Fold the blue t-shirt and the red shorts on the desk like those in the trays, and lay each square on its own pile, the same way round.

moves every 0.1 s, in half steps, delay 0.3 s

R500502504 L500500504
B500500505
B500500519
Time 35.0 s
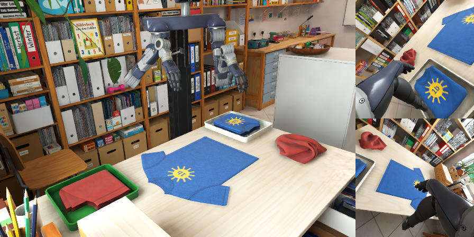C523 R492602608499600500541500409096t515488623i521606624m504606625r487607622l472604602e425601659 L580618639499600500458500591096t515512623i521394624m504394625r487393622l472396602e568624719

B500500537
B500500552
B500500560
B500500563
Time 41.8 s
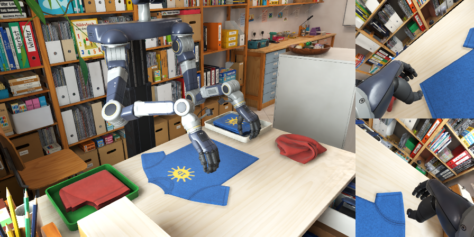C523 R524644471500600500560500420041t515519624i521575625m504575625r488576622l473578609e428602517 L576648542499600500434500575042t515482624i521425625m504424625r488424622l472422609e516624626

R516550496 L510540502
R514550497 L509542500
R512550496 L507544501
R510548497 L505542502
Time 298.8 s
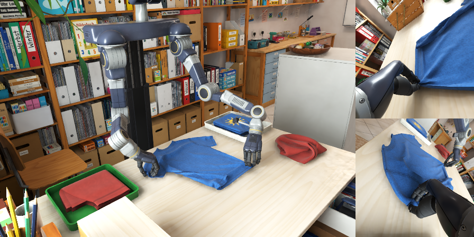C523 R458677514500600500590500543016t515532624i521565625m504562625r487560621l472562609e418628576 L575675523498600496542504591000t515462626i522449626m505448626r487453622l472451609e533609603

Rt500505500i500496500m500496500r500495500l500495500
Rt500505500i500496500m500496500r500495500l500495500
Rt499506500i500496500m500495500r500495500l501495500
Rt499507499i500495500m500495500r500496500
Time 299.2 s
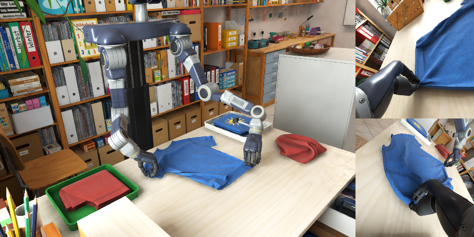C523 R458677514500600500590500543007t515537625i521561625m504558625r487555622l472557609e418628576 L575675523498600496542504591000t515462626i522449626m505448626r487453622l472451609e533609603

Ri500494500m500494500
Rt500503498i500493499m500499499l500499500
Rt500503499i500492499
Ri500494499m500498499
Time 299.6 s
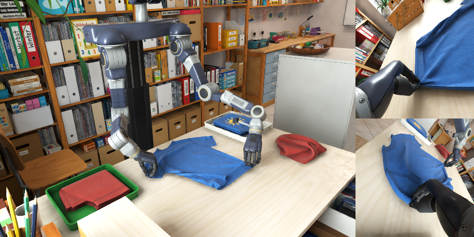C523 R458677514500600500590500543001t515540626i521557626m504554626r487549622l472550609e418628576 L575675523498600496542504591000t515462626i522449626m505448626r487453622l472451609e533609603

Rt501517494i499492496m501494498
Rt503529487i499486493m501491496
Rt504538481i498481491m501489495 L505476497
R496506502t503535482
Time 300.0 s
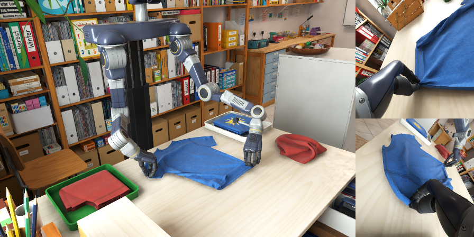C523 R459677514500600500590500543000t515538626i521553626m504553626r487547622l472549609e418628576 L575675523498600496542504591000t515462626i522449626m505448626r487453622l472451609e533609603

hold
hold
hold
hold
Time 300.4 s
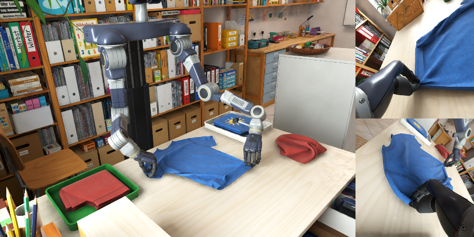C523 R458677514500600500590500543000t517542625i523554626m504550625r487547622l472549609e418628576 L575675523498600496542504591000t515462626i522449626m505448626r487453622l472451609e533609603

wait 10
R498502505
R499496507
R501488511i496480491
R505480513
R509476516
R509472518
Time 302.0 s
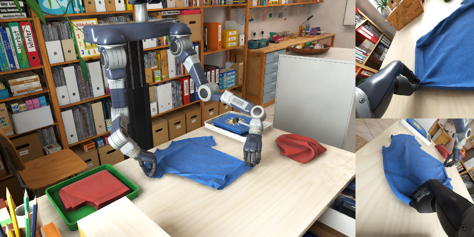C523 R458676514499600500590501543000t517542625i523554626m504549625r487547622l472549609e418628576 L574675523498600496542504591000t515462626i522449626m505448626r487453622l472451609e533609603

R511468521
R512466523
R514466526
R514468526
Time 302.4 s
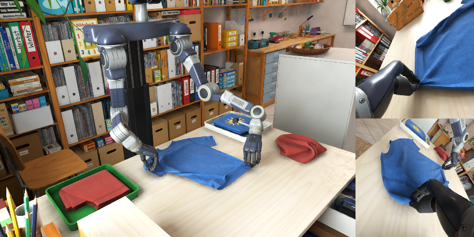C523 R461670517499600500590501543000t517542625i524554626m504549625r487547622l472549609e416628578 L574675523498600496542504591000t515462626i522449626m505448626r487453622l472451609e533609603

R516472525
R517474527
R518474529
R518474529 L505476497
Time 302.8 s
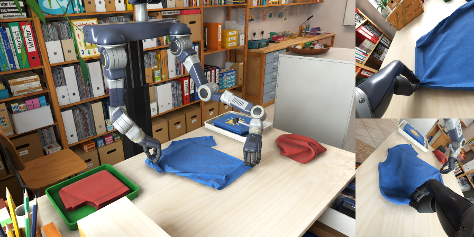C523 R464662522499600500590501543000t517542625i524554626m504549625r487547622l472549609e414627580 L574675523498600496542504591000t515462626i522449626m505448626r487453622l472451609e533609603

R519474531
R521474534
R521476534
R522478533
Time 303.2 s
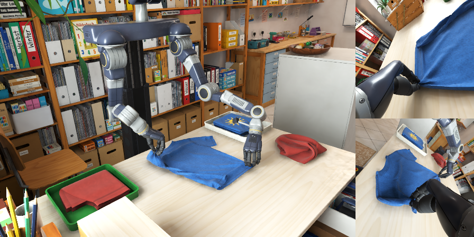C523 R469656528499600500590501543000t517542625i524554626m504549625r487547622l472549609e412627581 L574675523498600496542504591000t515462626i522449626m505448626r487453622l472451609e533609604

R522484533
R523490535
R524498532
R526504531
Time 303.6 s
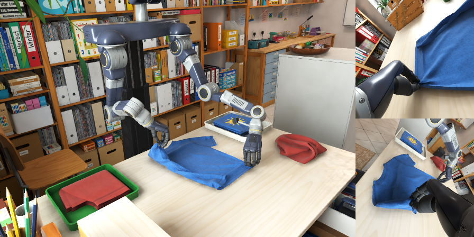C523 R474650535499600500590501543000t517542625i524554626m504549625r487547622l472549609e409626582 L574675523498600496542504591000t515462626i522449626m505448626r487453622l472451609e533609604

R526512531
R526520531
R525526530
R525528530
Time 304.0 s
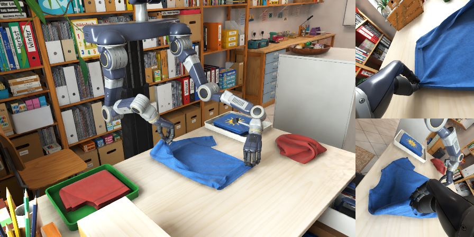C523 R479649541499600500590501543000t517542625i524554626m504549625r487547622l472549609e407626582 L574675523498600496542504591000t515462626i522449626m505448626r487453622l472451609e533609604

R525530530
R525530530
R524530528
R523530526 L504474495497500495500
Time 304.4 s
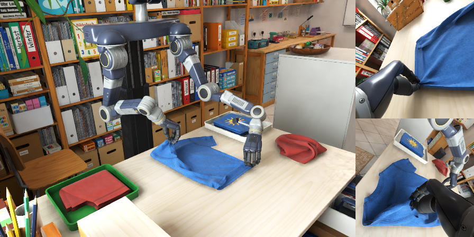C523 R486654548499600500590501543000t517542625i524554626m504549625r487547622l472549609e404625582 L574675523498600496542504591000t515462626i522449626m505448626r487453622l472451609e533609604

R522530524498500501500
R524530523
R521532523497500504500 L507476496
R518530520
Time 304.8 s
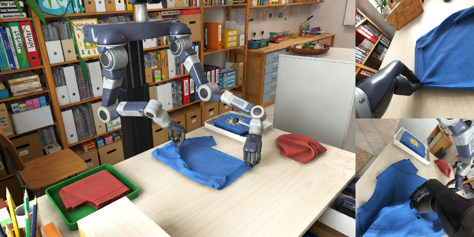C523 R492661553499600500590501543000t517542625i524554626m504549625r487547622l472549609e403625580 L574675523498600497542503591000t515462626i522449626m505448626r487453622l472451609e533609603

R514524517499500503500
R510522515
R506518511498500501500
R505512509
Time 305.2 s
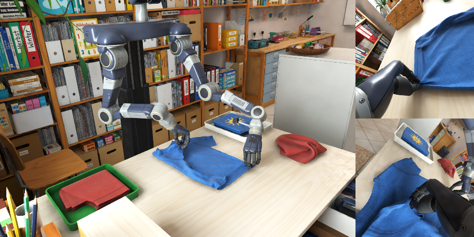C523 R497667557497600499590504543000t517542625i524554626m504549625r487547622l472549609e404626578 L574675523498600498542503591000t515462626i522449626m505448626r487453622l472451609e534608603

R501506506498500501500
R499504503
hold
hold
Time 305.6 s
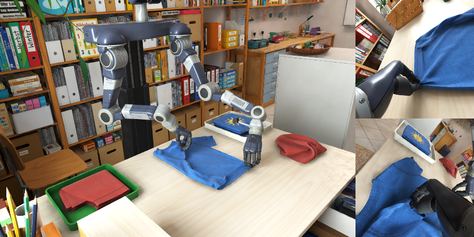C523 R499669559496600498590505543000t517542625i524554626m504549625r487547622l472549609e405626577 L574675523498600498542503591000t515462626i522449626m505448626r487453622l472451609e534608603

hold
R497506504 L505470497
R501510506 L504466495
R502514508 L503464494493502495500
R505516509 L502462492
R505516509 L501458493494504494500
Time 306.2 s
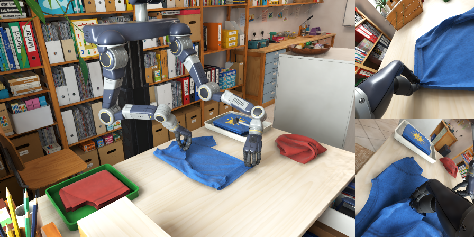C523 R499670559495600498590505543000t517542625i524554626m504549625r487547622l472549609e405626577 L574675523498600497542503591000t515462626i522449626m505448626r487453622l472451609e534609603

R504514507 L497456490
R501512506 L495454487494504494500
R500510504 L491452484494506494500
R498510505 L488450482497506495500
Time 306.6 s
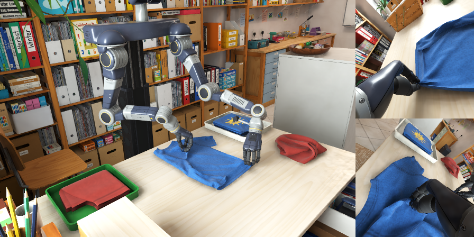C523 R500672560495600498590505543000t517542625i524554626m504549625r487547622l472549609e406626576 L574673523498600497543504590000t515462626i522449626m505448626r487453622l472451609e533609603

R498508505501500497500 L482452480497504495500
R497508504 L481454476497504495500
L479460477499506494500
L481466476498506492500
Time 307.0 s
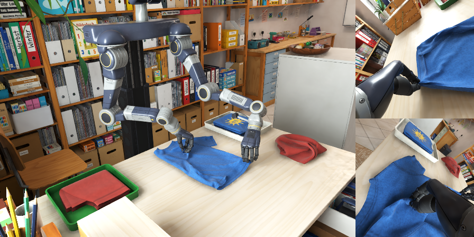C523 R501675561495600498590505543000t517542625i524554626m504549625r487547622l472549609e406626576 L571667520498600498547503588000t515462626i522449626m505448626r487453622l472451609e533608602

L481474476496504493500
L481480476498504492500
L481486476498506492500
L481490476498506492500
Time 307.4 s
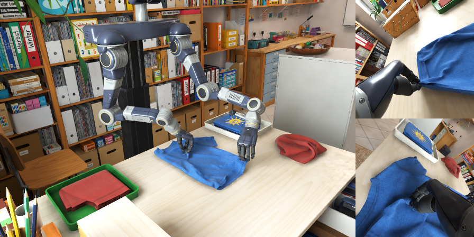C523 R501675561496600498590504543000t517542625i524554626m504549625r487547622l472549609e405626576 L566662516500600500551500586000t515462626i522449626m505448626r487453622l472451609e532607599

L481490476498504492500
L482488475498502492500
L483488477496504493500
L486486478495504491500
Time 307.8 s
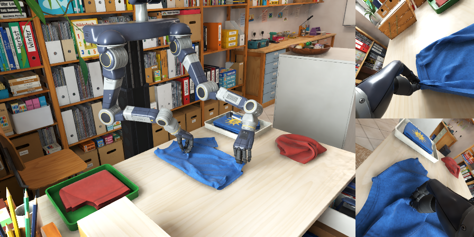C523 R501675561496600498590504543000t517542625i524554626m504549625r487547622l472549609e405626576 L561664511502600503554496584000t515462626i522449626m505448626r487453622l472451609e531605596

L486484483
L491476487
hold
hold
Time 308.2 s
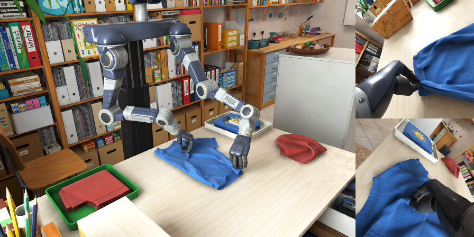C523 R501675561496600498590504543000t517542625i524554626m504549625r487547622l472549609e405626576 L557668508504600507556492582000t515462626i522449626m505448626r487453622l472451609e530602592

R499504503
L505464493
hold
hold
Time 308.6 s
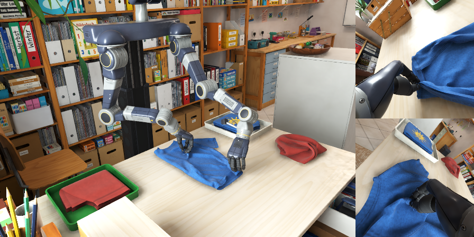C523 R501675561496600498590504543000t517542625i524554626m504549625r487547622l472549609e405626576 L555670507505600508556491582000t515462626i522449626m505448626r487453622l472451609e529601591

L502468492490494494500
L501474493490486494500
L500480496490482494500
L500484496491482496500
L500488496491484496500
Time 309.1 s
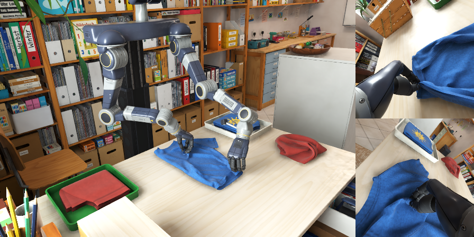C523 R501675561496600498590504543000t517542625i524554626m504549625r487547622l472549609e405626576 L555670507504600508554491584000t515462626i522449626m505448626r487453622l472451609e529602591

L500488496491486496500
L500484496492490498500
L500478496
hold
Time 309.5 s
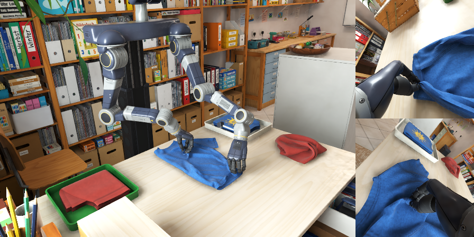C523 R501675561496600498590504543000t517542625i524554626m504549625r487547622l472549609e405626576 L555673507504600507542492590000t515462626i522449626m505448626r487453622l472451609e526607595

hold
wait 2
L503480496
L504482498
hold
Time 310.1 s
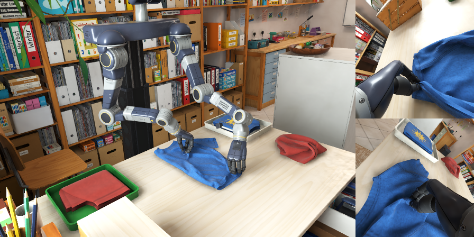C523 R501675561496600498590504543000t517542625i524554626m504549625r487547622l472549609e405626576 L554673507503600506540493592000t515462626i522449626m505448626r487453622l472451609e525608596

L501478497
hold
hold
hold
hold
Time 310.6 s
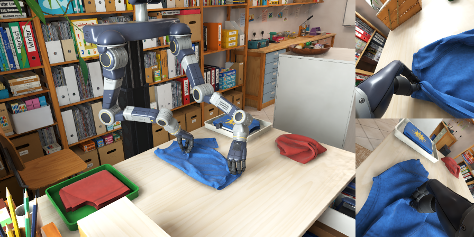C523 R501675561496600498590504543000t517542625i524554626m504549625r487547622l472549609e405626576 L554674507503600506540493592000t515462626i522449626m505448626r487453622l472451609e525608596

hold
Li497521490
Lt503475489i498512495m499503497r500493501l498494501
L503478496t501498497i499493500m499489500r499485501l498484502
Lt500515499i500484499m499482499r500478500l500478501
Lt501519500i500482500m500486499l501485499
Lt500518500i500484499m500489499r501492499l501494499
Lt500507500i500493500m500495500r501495499l501494499
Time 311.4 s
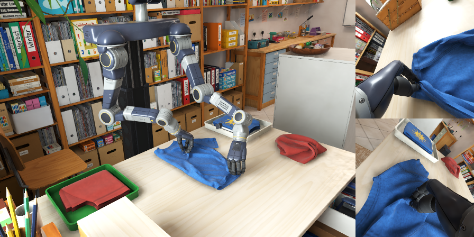C523 R501675561496600498590504543000t517542625i524554626m504549625r487547622l472549609e405626576 L554674507503600506540493592003t515461624i521445626m504441626r487443623l470440611e525608596

Lt500501500
Lr500497500
hold
hold
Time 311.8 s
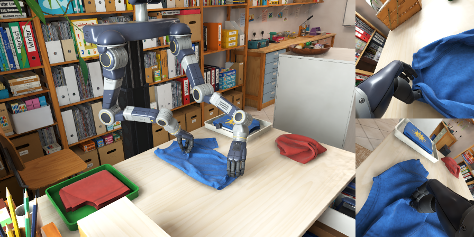C523 R501675561496600498590504543000t517542625i524554626m504549625r487547622l472549609e405626576 L554674507503600506540493592037t515480624i521427625m504427625r488429621l472427609e525608596

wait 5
L499480494490500498500
L495482491487498500500
L489482488487498500500
L483480482487498498500
L479478477490498498500
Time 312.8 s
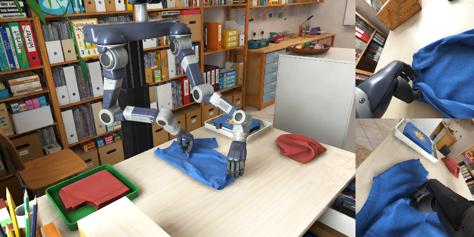C523 R501675561496600498590504543000t517542625i524554626m504549625r487547622l472549609e405626576 L554674507502600505540494592037t515479624i521427626m504427625r488427622l472425609e525608596

L477478478
L482478483494500497500
L487478489
L494474497
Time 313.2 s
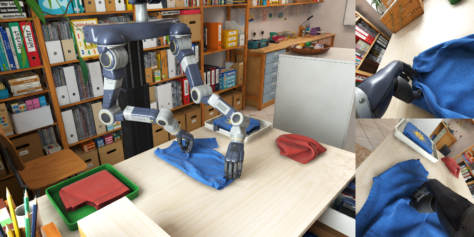C523 R501675561496600498590504543000t517542625i524554626m504549625r487547622l472549609e405626576 L550675504500600500538499592037t515479624i521427626m504427625r488427622l472425609e523609596

L495472503496500497500
L497468506
L495462507
L496460509497500499500
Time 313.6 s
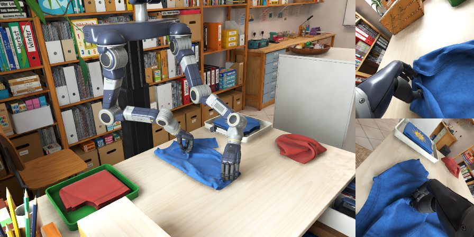C523 R501675561496600498590504543000t517542625i524554626m504549625r487547622l472549609e405626576 L547674502501600500538500592037t515479624i521427626m504427625r488427622l472425609e522609595

L494460510
L496466509
L496474509500500500500
hold
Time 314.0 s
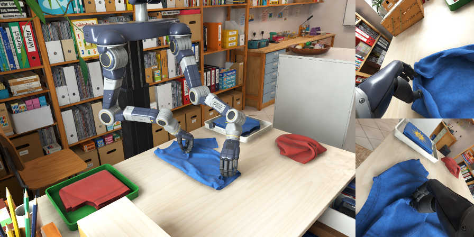C523 R501675561496600498590504543000t517542625i524554626m504549625r487547622l472549609e405626576 L546670503501600500538500592037t515479624i521427626m504427625r488427622l472425609e521612598

hold
L497498504
hold
hold
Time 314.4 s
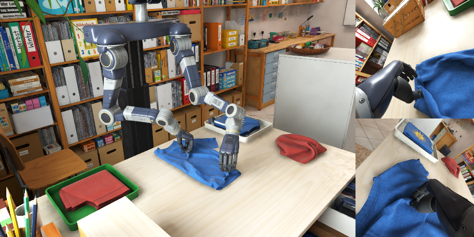C523 R501675561496600498590504543000t517542625i524554626m504549625r487547622l472549609e405626576 L545665504500600500538500592037t515479624i521427626m504427625r488427622l472425609e520613599

hold
hold
L497498504
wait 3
L497494515
L499492528499502498500
L502490542
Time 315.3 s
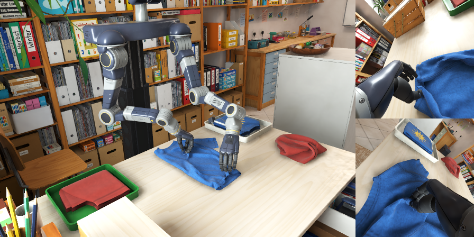C523 R501675561496600498590504543000t517542625i524554626m504549625r487547622l472549609e405626576 L545665504500600500538500592037t515479624i521427626m504427625r488427622l472425609e521612599

L502486551500504500500
L504484562
L503484569500504500500
L500486572500506500500
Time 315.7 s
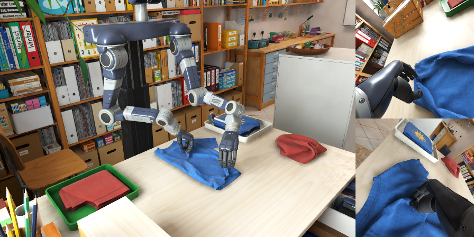C523 R501675561496600498590504543000t517542625i524554626m504549625r487547622l472549609e405626576 L546663510501600500539500592037t515479624i521427626m504427625r488427622l472425609e520615603

L500490572
L500494572501504502500
L499496573501504502500
L499500573502504499500
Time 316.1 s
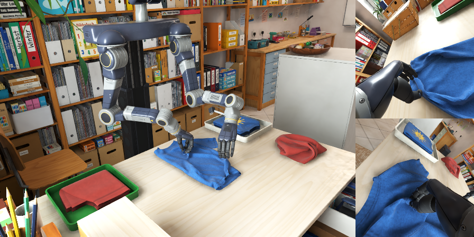C523 R501675561496600498590504543000t517542625i524554626m504549625r487547622l472549609e405626576 L546659524501600499543500590037t515479624i521427626m504427625r488427622l472425609e517621612

L496502573502504499500
L496504573
L496506573500504500500
L494506574
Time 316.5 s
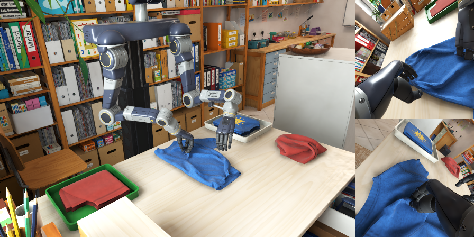C523 R501675561496600498590504543000t517542625i524554626m504549625r487547622l472549609e406626576 L547658540501600500545500589037t515479624i521427626m504427625r488427622l472425609e513625622

L494506574501502502500
L493510572501504502500
L491512573
L491512573502502499500
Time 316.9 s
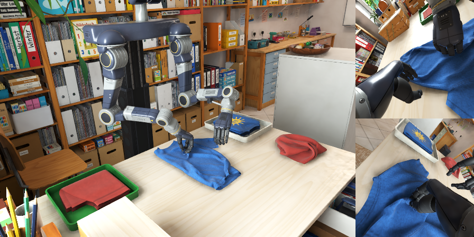C523 R501675561496600498590504543000t517542625i524554626m504549625r487547622l472549609e406626576 L546659555501600499547500588037t515479624i521427626m504427625r488427622l472425609e506627630

L491514573502502499500
L490518574
L489518572500502500500
L489518565
